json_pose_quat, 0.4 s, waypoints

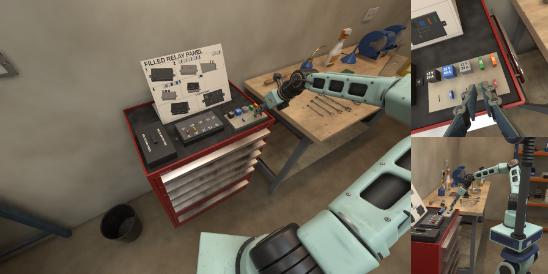R 656 -59 70, 43 28 -86, 54 -84 0, 14. Camera -3 142 609, 65 6 -76, 9 -100 0
{"arm": {"position": [0.656, -0.059, 0.070], "rotation": [0.074, -0.925, -0.272, -0.254], "gripper": 0.014}}

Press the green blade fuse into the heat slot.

{"arm": {"position": [0.665, -0.053, 0.044]}}
